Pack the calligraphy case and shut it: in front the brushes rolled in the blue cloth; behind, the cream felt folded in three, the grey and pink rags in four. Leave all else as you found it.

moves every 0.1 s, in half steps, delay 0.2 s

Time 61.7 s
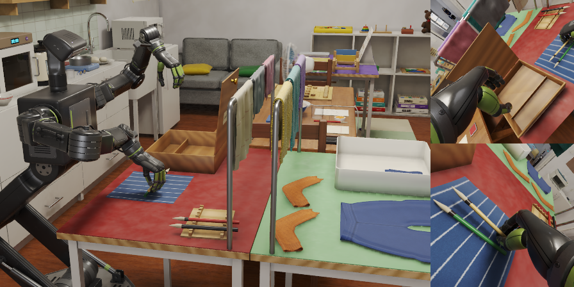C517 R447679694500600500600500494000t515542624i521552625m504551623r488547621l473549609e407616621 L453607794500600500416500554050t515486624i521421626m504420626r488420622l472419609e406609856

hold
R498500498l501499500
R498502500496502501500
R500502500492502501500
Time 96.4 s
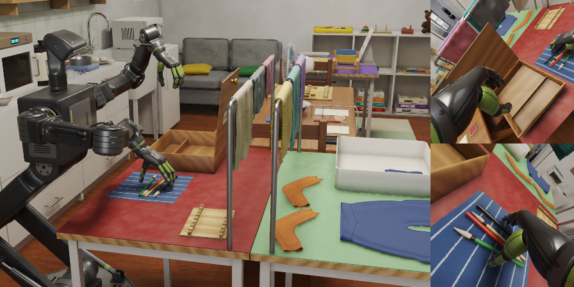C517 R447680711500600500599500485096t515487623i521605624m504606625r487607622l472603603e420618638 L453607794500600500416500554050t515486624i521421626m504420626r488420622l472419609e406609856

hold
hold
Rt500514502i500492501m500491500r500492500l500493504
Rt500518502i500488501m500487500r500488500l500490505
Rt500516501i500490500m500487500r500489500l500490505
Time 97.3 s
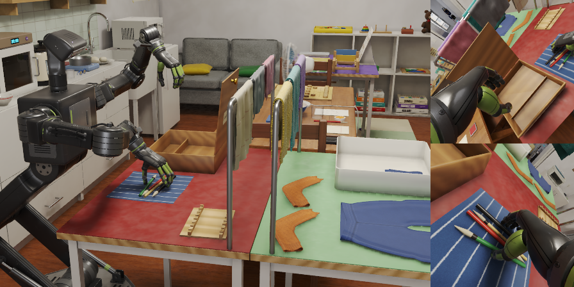C517 R447680711500600500599500485068t515507625i521591626m504589626r487591622l472588609e420619638 L453607794500600500416500554050t515486624i521421626m504420626r488420622l472419609e406609856

Rt500502500i500490500m500495500r500495500l500496500
Rt500502500i500496500m500496500r500495500
Rt500499500i500499500m500499500r500497500l500498500
Rt500504499i500498499m500497499
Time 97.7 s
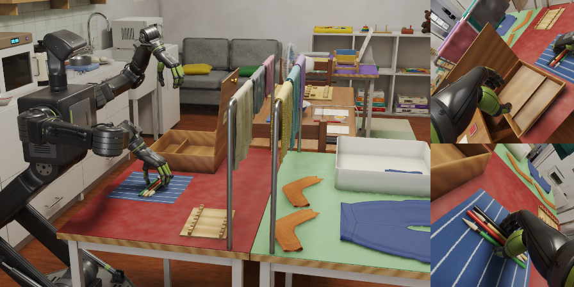C517 R447680711500600500599500485047t515515625i521578626m504577625r487579622l473579609e420619638 L453607794500600500416500554050t515486624i521421626m504420626r488420622l472419609e406609856

Rt500509498i500494499m500497499
Rt501513498i500493499m500496499
Rt500499500i500499500m500501500r500497500l500498500
R498500498t500497501m500502501r500499500l500500499
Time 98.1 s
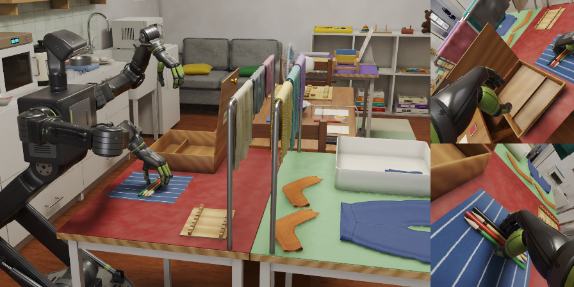C517 R447680711500600500599500485041t515519624i521576625m504574625r487577622l473578609e420619638 L453607794500600500416500554050t515486624i521421626m504420626r488420622l472419609e406609856

Rm500503501l500501500
Rt500497501i500501501r500501500l500501500
hold
hold
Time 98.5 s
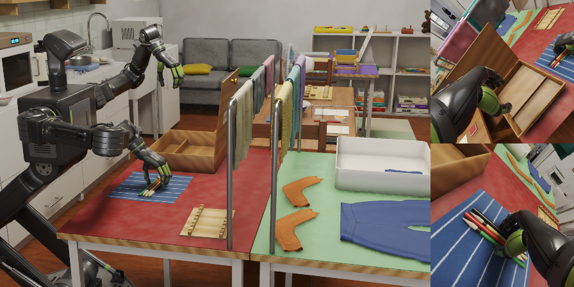C517 R447680711500600500599500485045t515516625i521576625m504576625r487576622l473579609e420619638 L453607794500600500416500554050t515486624i521421626m504420626r488420622l472419609e406609856

Rt500501500i500499500
Rt500502500
hold
hold
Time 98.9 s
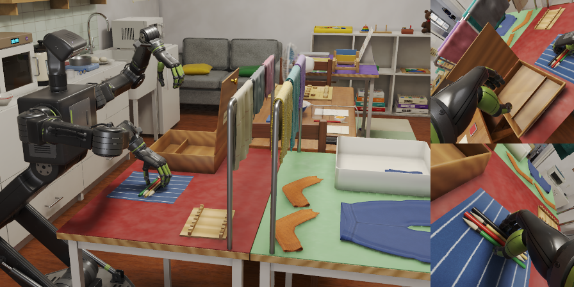C517 R447680710500600500599500485046t515516625i521576626m504576625r487576622l473578609e420619638 L453607794500600500416500554050t515486624i521421626m504420626r488420622l472419609e406609856

R500490498t500497499i500504499m500504500r500505500l500505500 L500504486m500501500
R500480498t500496499i500505499 L503510470t500498500i500501500r500501500l500501500
R501470494 L505516454500498500500t500499501m500501500
R502464488t500499500i500501500l500501500 L507522444r500502500l500502500
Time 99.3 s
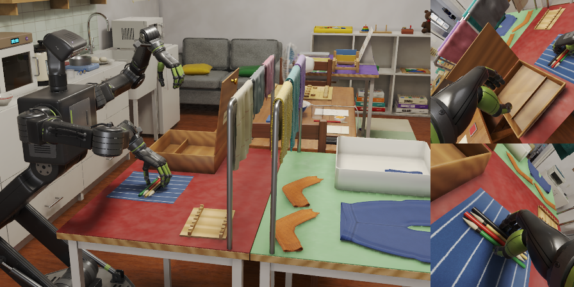C517 R447678711500600500599500485050t515515624i521579625m504579625r487580622l473582609e420618638 L454608792500600500416500554049t515485624i521421626m504421626r488420622l472419609e408609855

R505466485500498500500 L510526439500498500500t500495500i500503500m500502500
R507476481t500501501r500498500l500497500 L510530437t500499500i500501500m500501500r500502500l500502500
R508486475500494500500t500506500i500498500m500498500 L511532435500498500500t501493499i500504500m500502500
R509494469500492500500t500505500i500495500m500495500r500496500l500496500 L511534435t500500499i500501500m500501500r500502500l500502500
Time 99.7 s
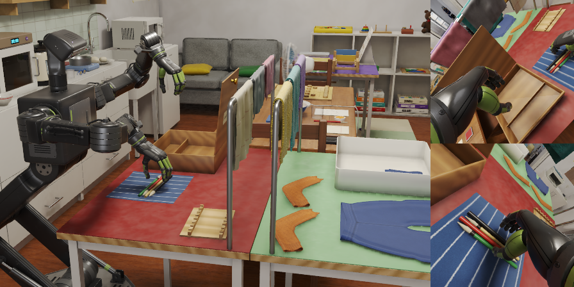C517 R448672708500600500599500486052t515513624i521581625m504580625r487581622l473583609e418614635 L456613781500600500415500553045t515482625i521423626m504422626r488422622l472420609e415607851

R512498463500490500500i500498500m500499499l500497500 L512536437500498498500t500495499i500503499m500502499
R513498459500490498500t500507499i500496500m500497499r500495500l500496500 L512538439500496498500t500501500i500501500m500501500r500502500l500502500
R513498456500490498500t500500499i500500501m500499500 L512536441t500496500i500503500m500501500
R514498454500490500500t500503499i500498500m500498500r500496500l500496500 L510538441498498500500t500500501i500501500m500503500r500502500l500502500e533496469
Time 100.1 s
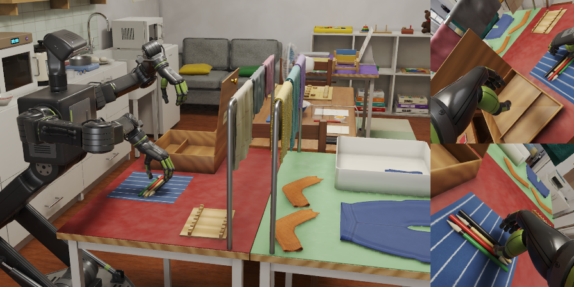C517 R452671700500600500600500493043t515519624i521577625m504577625r487576622l473578609e412613627 L459623766500600501414500551039t515479624i521426625m504424625r488424622l472423609e424607845

R516498452500490500500t500501501i500495500m500497501 L510540441t500495500i500503500m500502500e534500467
R516498454502490500500i500494500m500496501r500496500l500496500 L511540445500498498500t500501500i500501500m500503500r500503500l501502500
R515498458502490500500t500503501i500495500m500495500 L513542447t500496499i500503500m500501500
R516498462500490500500t500504500i500495500m500494500r500496500l500496500 L513542445500498500500t500501500i500501500r500502500l500502500
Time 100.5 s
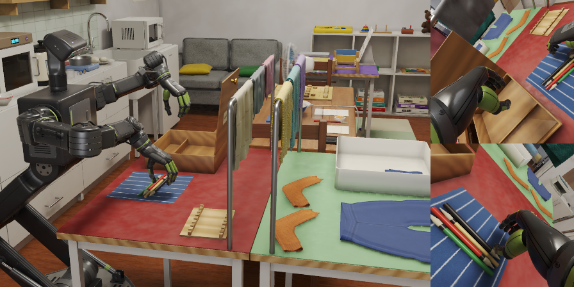C517 R455671691500600500600500500037t515522624i521573625m504574625r487572622l473574609e404613618 L462631755500600500414500551034t515476624i521428625m504426625r488426622l472425609e432607838

R515500470500492500500i500498499m500498499 L513544445t500496500i500502500
R514502478500494498500t500508498i500495499m500498499 L515544444t500500501m500503500r500502500l500502500
R513512484500496498500t500502500i500498500m500499500 L517548444t500496499i500503499m500502499
R510522489500498500500t500505499i500497500m500498500 L517548444t500501500i500501500m500504500r500502500l500502500
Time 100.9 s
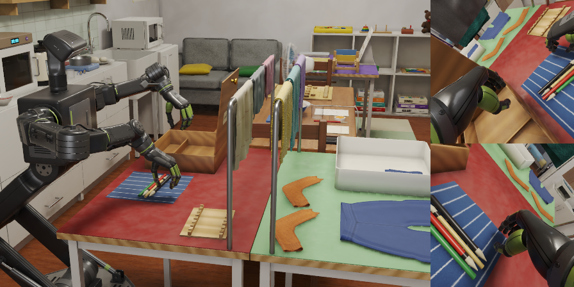C517 R459672684500600500600500506028t515525624i521568625m504569625r487568622l473570609e398614614 L465641743499600501413499550031t515475624i521430625m504427625r488428622l472427609e440610828

R507520493t500497501i500501501 L517550448498500498500t500496499i500502500m500501500
R502514498m500499500 L514554454t500501501m500503501r500502500l500502500
R500506500i500502500 L512556463t500495500i500502500m500501500e516520466
Rt500499500 L508558473t500502500i500499500m500499500
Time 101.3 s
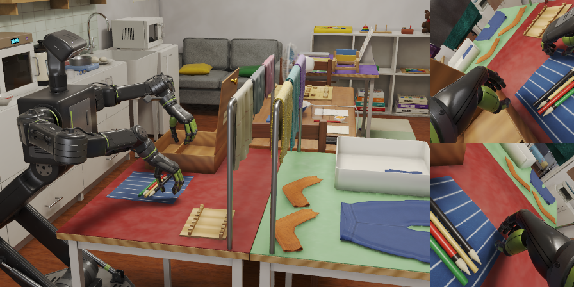C517 R461676682500600500600500508025t515527624i521567626m504567625r487568622l473570609e398616613 L469653730500600500413500550026t515472624i521433625m504431625r488431622l472429609e446615818

L507560485t500501500i500499500m500501500
L503562492m500501500
L503558496
L500552498i500501500
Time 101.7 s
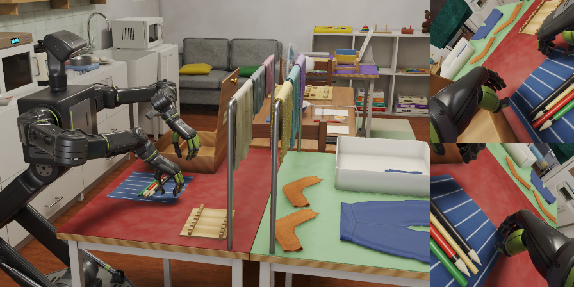C517 R461676682500600500600500508026t515526624i521567625m504567625r487568622l473570609e398616613 L471665726500600500413500550026t515473624i521432625m504432625r488432622l472430609e448621815

L498538500
L498526500
hold
hold
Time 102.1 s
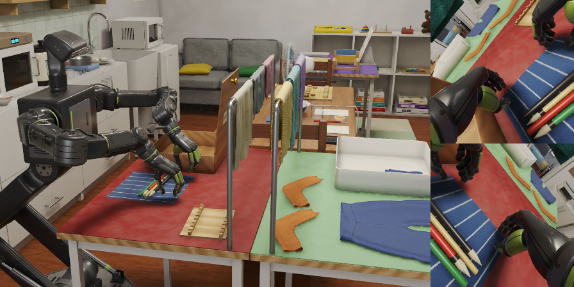C517 R461676682500600500600500508026t515526624i521567625m504567625r487568622l473570609e398616613 L471675725500600500413500550026t515473624i521433625m504432625r488432622l472430609e447627815

hold
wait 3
R498498502 L500500502
hold
L500498502
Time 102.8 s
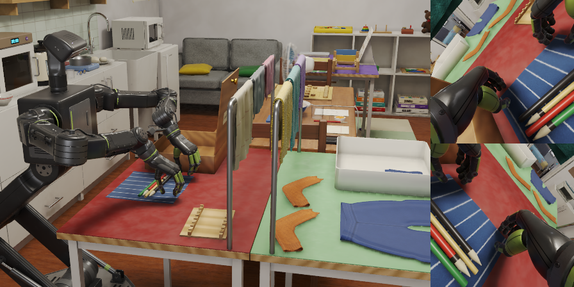C517 R461676682500600500600500508026t515526624i521567625m504567625r487568622l473570609e398616613 L471676725500600500413500550026t515473624i521433625m504432625r488432622l472430609e447627815

R498498502
hold
hold
R498502502 L494504501
R496508501 L491508503
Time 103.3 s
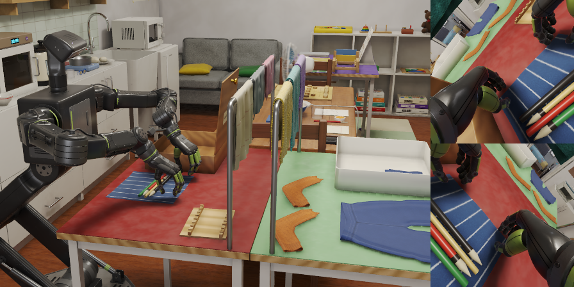C517 R461677682500600500600500508026t515526624i521567625m504567625r487568622l473570609e398616613 L472677726500600500413500550026t515473624i521433625m504432625r488432622l472430609e447627815

R494510501 L489510502
R494510501 L489510502500498500500
R494510501 L489510502
R494510501 L491510503
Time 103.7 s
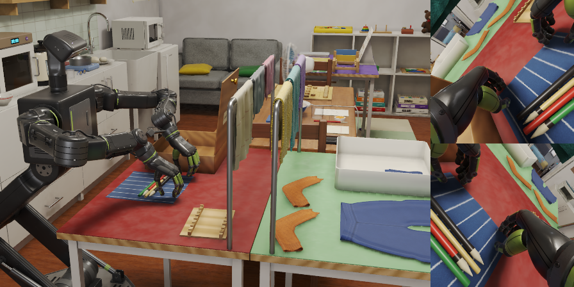C517 R460679682500600500600500508026t515526624i521567625m504567625r487568622l473570609e398618613 L470679726500600500413500549026t515473624i521433625m504432625r488432622l472430609e447628815

hold
hold
hold
R500500502 L498500500
